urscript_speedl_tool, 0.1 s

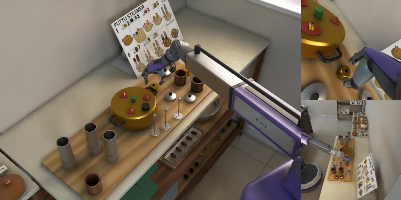R 6 1085 1199, 0 100 0, -98 0 19, 52, tips 15 14 122, 23 82 123, 6 81 123, -9 31 79, -18 32 70. Base. Camera 1148, -1 71 70, 100 1 0

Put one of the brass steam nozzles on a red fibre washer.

speedl(in_tool([0.001, 0.000, 0.061, 0.00, 0.00, 0.00]), a=5)
rq_move(112)
set_thumb([0.000, 0.000, 0.000])
set_index([0.000, 0.000, 0.000])
set_middle([0.000, 0.000, 0.000])
set_ring([0.000, 0.000, 0.000])
set_little([0.000, 0.000, 0.000])
set_base([0.000, 0.000, 0.00])
